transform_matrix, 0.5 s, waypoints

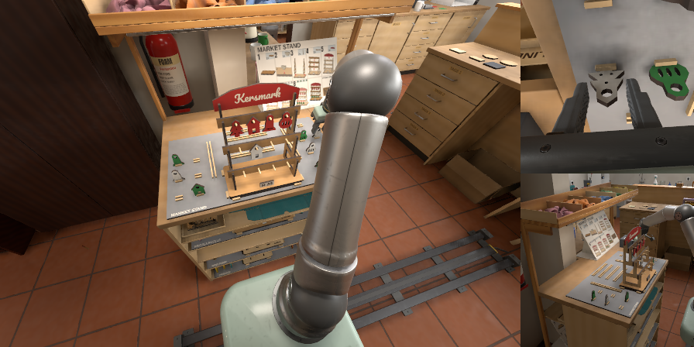R 571 -289 56, 27 0 -96, 0 100 0, 38. Base. Camera 7 129 551, 62 -18 -76, -28 -96 0
matrix: -0.962 0.002 0.272 0.571 0.001 1.000 -0.002 -0.289 -0.272 -0.002 -0.962 0.056; gripper: 0.038
base: 0.000 0.000 0.000

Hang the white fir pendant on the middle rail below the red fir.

matrix: -0.962 0.002 0.273 0.571 0.001 1.000 -0.003 -0.290 -0.273 -0.002 -0.962 0.056; gripper: 0.000
base: 0.000 -0.001 0.000
